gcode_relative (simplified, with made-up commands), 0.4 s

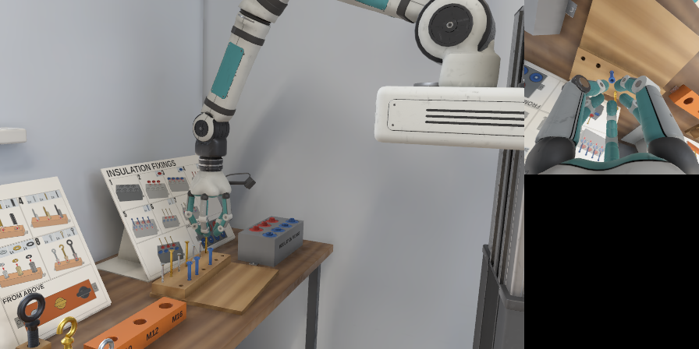R 580 -97 124, 0 0 -100, 44 90 0, 25, tips 0 -21 147, 20 -6 147, 12 17 146, -12 17 147, -19 -7 147. Base. Camera 99 858 432, 34 -93 -15, -94 -35 3

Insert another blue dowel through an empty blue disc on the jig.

G91 G1 X-3.4 Y-1.5 Z-39.7
